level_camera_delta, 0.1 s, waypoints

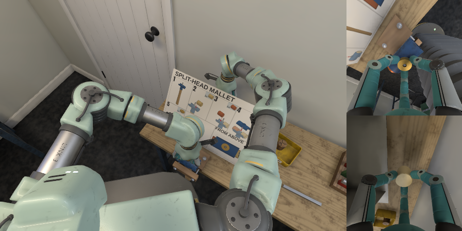R 188 882 589, 0 100 0, 83 -1 55, 32, tips 0 -25 146, 21 11 146, -20 11 146. L 9 810 268, 0 100 0, 63 0 -78, 26, tips 0 22 146, 18 -10 146, -18 -10 147. Base. Camera 964, -5 87 49, 100 6 0

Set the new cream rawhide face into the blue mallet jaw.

R508450491500500500486t500515494i480489490m520489489 L499500500500500500484t499489495i488508494m514507494 B500500500
